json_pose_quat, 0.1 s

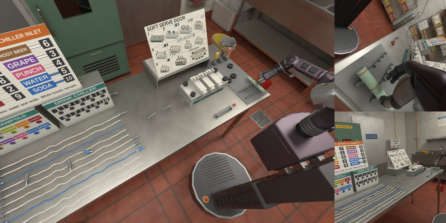R 491 -303 889, 33 9 -94, -25 97 1, 36, tips 12 15 104, 20 63 106, 5 63 105, -8 34 55, -18 33 49. Base. Camera -32 552 1703, 48 -18 -86, -29 -96 4
{"arm": {"position": [0.491, -0.303, 0.889], "rotation": [0.170, -0.123, 0.977, 0.024], "gripper": 0.036, "thumb": [0.012, 0.015, 0.104], "index": [0.020, 0.063, 0.106], "middle": [0.005, 0.063, 0.105], "ring": [-0.008, 0.034, 0.055], "little": [-0.018, 0.033, 0.049]}, "base": [0.000, 0.000, 0.000]}

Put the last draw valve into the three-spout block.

{"arm": {"position": [0.490, -0.302, 0.873], "middle": [0.005, 0.064, 0.106], "little": [-0.018, 0.034, 0.049]}}
